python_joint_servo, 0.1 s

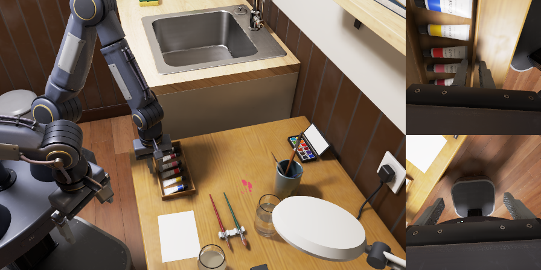R joints -40 26 -6 94 -15 72 39, 404 -28 224, 0 0 -100, 0 -100 0, 110. L joints 9 19 -9 129 -34 30 -33, 327 295 27, 0 0 -100, -71 -71 0, 20. Torso joints 426. Camera 856 -296 897, -37 63 -68, 86 50 -1
right.servo_j([-0.691, 0.452, -0.112, 1.643, -0.254, 1.257, 0.689])
right.gripper.move(0.110)
left.servo_j([0.161, 0.338, -0.151, 2.249, -0.586, 0.522, -0.582])
left.gripper.move(0.020)
torso.move(0.426)

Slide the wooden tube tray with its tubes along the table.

left.servo_j([0.162, 0.318, -0.142, 2.245, -0.573, 0.545, -0.594])
